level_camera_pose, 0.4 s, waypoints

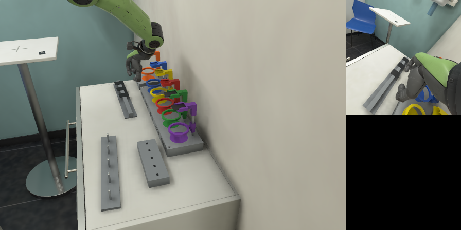R -158 488 1014, -14 98 -11, -48 3 88, 24, tips 17 19 107, 17 74 108, 6 43 74, -10 40 66. Base. Camera 602, 0 54 84, 100 0 0
R461622503486598489452503588024t500500500i500500500m500500500r500500500 B500500500

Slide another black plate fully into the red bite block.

R447632514493600494464503593024
